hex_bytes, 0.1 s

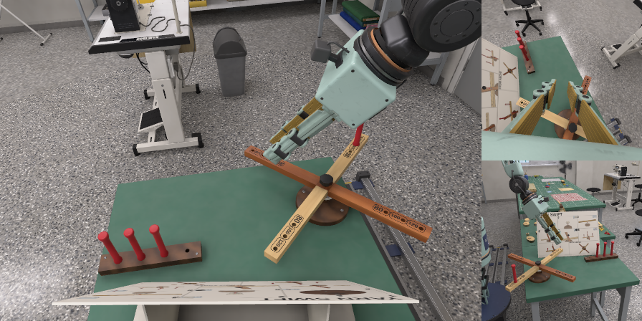R 56 402 475, -54 81 22, 35 -2 93, 33. Camera 623, -4 68 73, 100 5 0

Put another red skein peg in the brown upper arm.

8707368B78427F77BDCFA
